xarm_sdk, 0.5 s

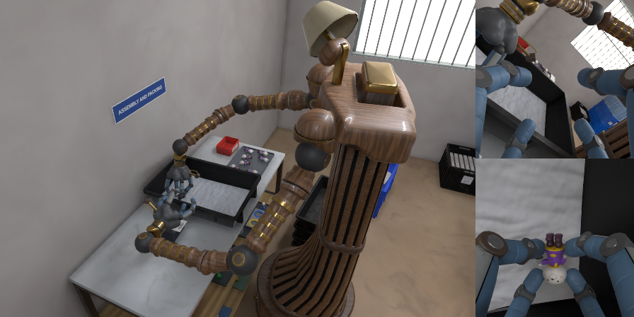R 762 27 868, 4 23 -97, 79 59 17, 40, tips 0 -29 178, 29 0 178, 1 31 179, -31 -2 179. L 635 236 1050, -14 -99 0, 0 0 100, 82, tips 0 51 179, 51 0 179, 0 -51 179, -51 0 179. Base. Camera 107 1251 2067, 21 -79 -58, -97 -25 0
right.set_servo_cartesian([762.4, 27.5, 867.8, 169.9, -8.7, 128.4])
right.set_gripper_position(176)
right.move_thumb(0.0, -28.9, 178.3)
right.move_index(29.0, 0.2, 178.3)
right.move_middle(1.4, 31.1, 178.9)
right.move_ring(-31.1, -1.6, 179.1)
left.set_servo_cartesian([635.3, 236.2, 1050.4, 90.1, 0.0, -8.3])
left.set_gripper_position(356)
left.move_thumb(0.0, 50.7, 179.1)
left.move_index(50.6, -0.1, 178.8)
left.move_middle(0.1, -50.7, 178.7)
left.move_ring(-51.0, -0.1, 178.8)
base.move(0.0, 0.0, 0.0)

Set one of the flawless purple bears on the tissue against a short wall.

right.set_servo_cartesian([837.2, 28.4, 838.2, 166.4, -11.2, 128.6])
right.set_gripper_position(111)
right.move_thumb(0.0, -27.3, 177.2)
right.move_index(24.0, -1.7, 176.3)
right.move_middle(-2.5, 25.1, 176.8)
right.move_ring(-24.2, 2.1, 176.2)
left.set_servo_cartesian([635.2, 236.2, 1050.4, 90.1, 0.0, -8.3])
left.move_thumb(0.0, 51.2, 179.1)
left.move_index(51.1, -0.1, 178.7)
left.move_middle(0.1, -50.8, 178.6)
left.move_ring(-51.0, -0.1, 178.7)
base.move(-0.1, 0.0, 0.0)
